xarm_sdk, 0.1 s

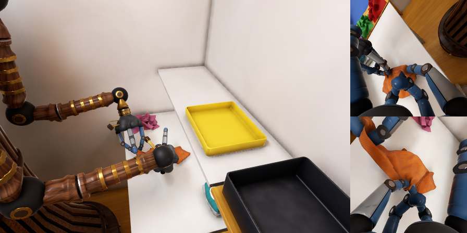R 595 -27 861, 21 61 -77, 93 -36 -3, 1, tips 0 -11 179, 146 0 158, 1 10 177, 26 0 113. L 470 46 896, 8 -62 -78, -99 2 -12, 1, tips 0 6 176, 139 0 161, 0 -15 181, 26 0 113. Camera 395 -660 1615, 30 75 -59, 94 -35 3
right.set_servo_cartesian([594.5, -26.9, 861.2, -177.4, -39.7, 67.1])
right.set_gripper_position(6)
right.move_thumb(0.0, -11.3, 179.4)
right.move_index(145.8, 0.0, 157.7)
right.move_middle(0.5, 9.6, 177.2)
right.move_ring(25.6, 0.0, 113.3)
left.set_servo_cartesian([469.7, 46.2, 896.5, -171.4, -37.8, -96.2])
left.set_gripper_position(5)
left.move_thumb(0.0, 6.1, 176.1)
left.move_index(139.4, 0.0, 160.8)
left.move_middle(0.4, -14.6, 180.6)
left.move_ring(25.8, 0.0, 113.4)

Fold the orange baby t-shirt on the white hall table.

right.set_servo_cartesian([579.7, -33.7, 887.4, -175.4, -39.4, 60.0])
right.set_gripper_position(0)
right.move_thumb(0.0, -3.3, 174.3)
right.move_index(145.8, 0.0, 157.8)
right.move_middle(0.2, 5.6, 175.2)
right.move_ring(25.7, 0.0, 114.1)
left.set_servo_cartesian([464.6, 53.4, 914.0, -164.5, -34.2, -103.8])
left.set_gripper_position(0)
left.move_thumb(0.0, 2.9, 174.2)
left.move_index(139.9, 0.0, 160.0)
left.move_middle(0.0, -6.2, 176.4)
left.move_ring(25.3, 0.0, 113.4)
